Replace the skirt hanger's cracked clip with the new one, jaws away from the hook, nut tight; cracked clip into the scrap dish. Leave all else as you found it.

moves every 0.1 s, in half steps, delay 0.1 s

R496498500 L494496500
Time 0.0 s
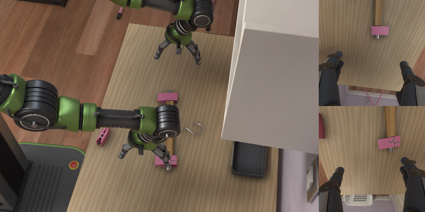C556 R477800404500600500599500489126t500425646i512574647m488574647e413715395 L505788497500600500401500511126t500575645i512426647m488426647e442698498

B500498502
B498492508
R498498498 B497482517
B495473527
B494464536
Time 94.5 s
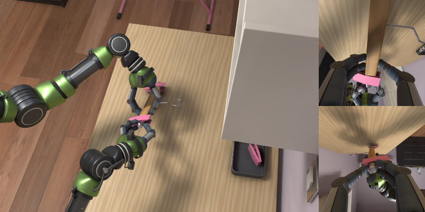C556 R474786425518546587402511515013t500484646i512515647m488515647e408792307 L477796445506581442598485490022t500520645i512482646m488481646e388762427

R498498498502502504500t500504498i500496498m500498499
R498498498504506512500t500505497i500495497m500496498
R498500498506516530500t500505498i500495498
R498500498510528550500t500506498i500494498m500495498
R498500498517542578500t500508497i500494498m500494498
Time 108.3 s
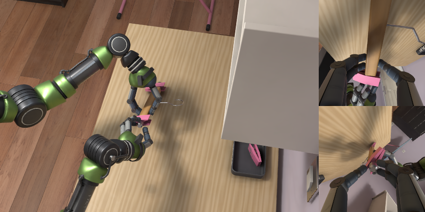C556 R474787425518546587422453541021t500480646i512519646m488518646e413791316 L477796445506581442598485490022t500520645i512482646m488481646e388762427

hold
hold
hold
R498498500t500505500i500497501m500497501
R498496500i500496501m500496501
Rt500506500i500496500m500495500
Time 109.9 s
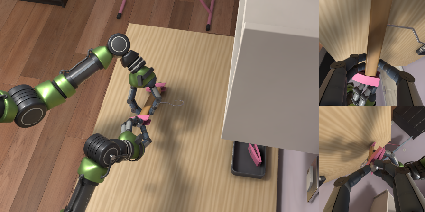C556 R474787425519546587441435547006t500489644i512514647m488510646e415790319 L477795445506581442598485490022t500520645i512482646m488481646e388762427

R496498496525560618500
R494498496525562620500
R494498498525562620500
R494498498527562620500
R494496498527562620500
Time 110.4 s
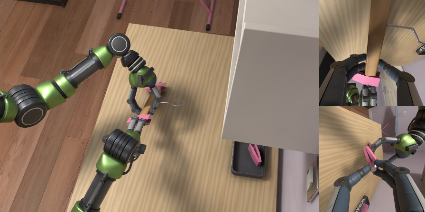C556 R473787425519546587522412542006t500489644i512514646m488510646e421788323 L477795445506581442598485490022t500520645i512482646m488481646e388762427

R494496498527562620500
R496494498527562620500
R496494500527562620500
R496494500527564620500
R496494500529564620500
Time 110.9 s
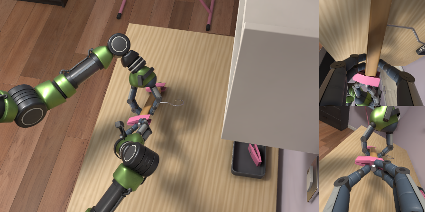C556 R472787425519546587592460502006t500489644i512514646m488510646e422789320 L477795445506581442598485490022t500520645i512482646m488481646e388762427

R498494500529564620500
R498494498529564620500
R500494498529562618500
R500496498527558610500
R500496498523552596500
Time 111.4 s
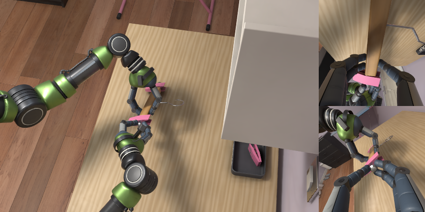C556 R472786425518547587580544459006t500489644i512514646m488510646e415791312 L477795445506581442598485490022t500520645i512482646m488481646e388762427

R500496498519544582500
R500496498516538570500
R500496498514534562500
R498496498514532556500
R498496498512530550500
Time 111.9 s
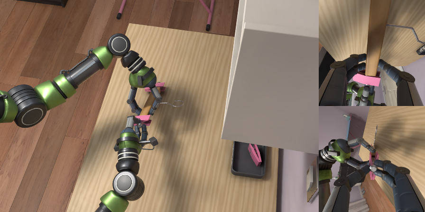C556 R473786426517547587520585451006t500489644i512514646m488511646e408792306 L477796445506581442598485490022t500520645i512482646m488481645e388762427

R498496496510526544500
R498496498508518528500
Rm500481492
R498498498502504504500
hold
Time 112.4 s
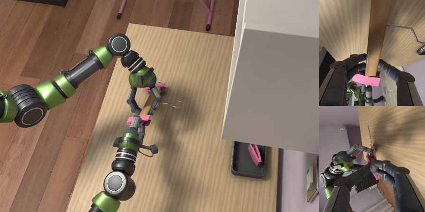C556 R473786426518546587493589455006t500489644i512512646m488513647e406792304 L477795445506581442598486489022t500521645i512482646m488481645e388762427

hold
R496498498
Rt500510496i500491497m500489496
Rt500501500i500500501m500499500
Rt500499500i500502500m500501500
Rt500498499i500502499m500502499
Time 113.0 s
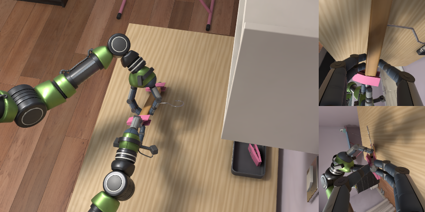C556 R473786425519546587492589455010t500487645i512514647m488515647e406792304 L477796445506581442598485490022t500520645i512482646m488481645e388762427

R496494490t500497499i500503499m500503499
R492484474t500492500i500507500m500508500
R488474452t500482501i500517500m500516500 L504502492504500500500
R484466436t500478501i500523500m500520500 L512508484508498504500
R484464430i500516500 L522516472514498506500
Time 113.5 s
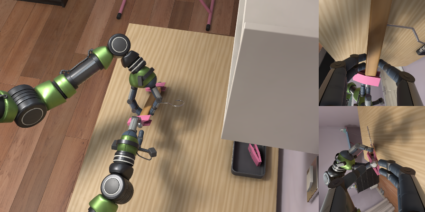C556 R471782420519546587492589455042t500470645i512530647m488530647e403792300 L478796445506582444598486489022t500520645i512482646m488481645e388762427

R486466434t500491500i500508500 L532524462520498508500
R490474450t500496500i500502500 L540534454524496510500
R492484470m500501500 L546542450528494510500
L548548450530494510500
L550552450532492508500
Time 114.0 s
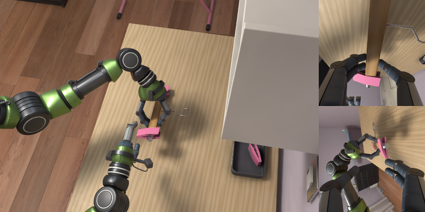C556 R470778410519546587492589455059t500461645i512538647m488538647e398792296 L485803437502590456599494491022t500520645i512482646m488481645e391762421

L548556452532492506500
L548560456532490504500
R498498500 L540560462532490502500
L532554470530492500500
L520546480528496498500
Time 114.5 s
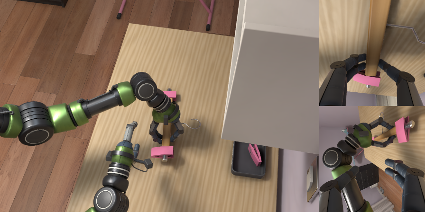C556 R470778410519546587492589455060t500461645i512538647m488538647e398792296 L496817428500598479600500497022t500520645i512482646m488481645e397762410

L510538488522498498500
L502526494516500498500
hold
L498504498
hold
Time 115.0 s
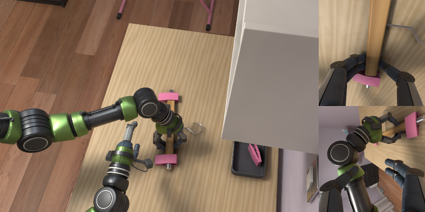C556 R470777410519546587492589455060t500461645i512538647m488538647e398792296 L497822427500599490600499498022t500520645i512482646m488481645e397763407

hold
hold
L498498500t500483494i500514495m500512496
Lt500494499i500505499m500504499
Lt500501500i500499500m500499500
L498494500t500502500i500498500m500498500
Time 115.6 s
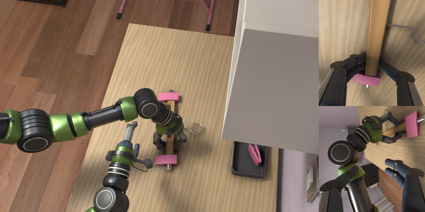C556 R470777410519546587492589455060t500461645i512538647m488538647e398792296 L497823427501599490600499497024t500521646i512481646m488480646e397763406

L498480500t500503500i500497500m500497500
L498462500t500504500i500496500m500496500
L496442498t500512500i500488500m500488500
L496426498t500517500i500482500m500483501
L496414498
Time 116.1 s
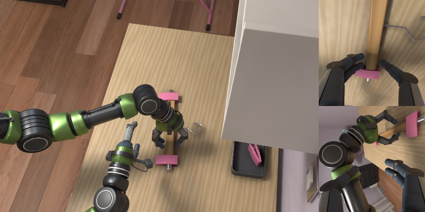C556 R470777410519546587492589455060t500461645i512538647m488538647e398792296 L497816427501599490600499498042t500531646i512472647m488472646e397763406

L498408500m500491500
L498412500m500496500
L498424500
L498450500
L498474500
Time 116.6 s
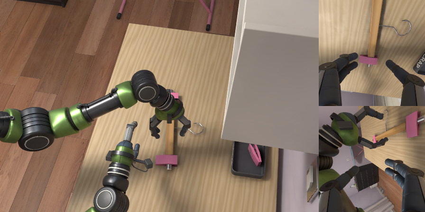C556 R470778410519546587492589455060t500461645i512538647m488538647e398792296 L497799427501599490600499498064t500541646i512460646m488460647e399761407

hold
hold
hold
hold
hold
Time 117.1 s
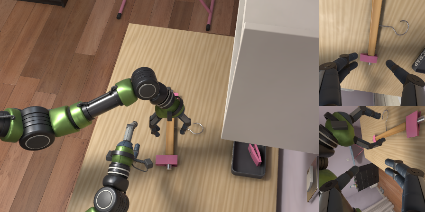C556 R470777410519546587492589455060t500461645i512538647m488538647e398792296 L497798427500599490600499497064t500541646i512460646m488460647e399761407

hold
hold
hold
hold
hold
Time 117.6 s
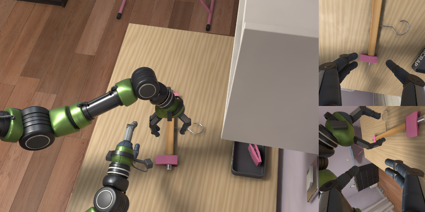C556 R470777410519546587492589455060t500461645i512538647m488538647e398792296 L497798427500599490600499497064t500541646i512460646m488460647e399761407

done
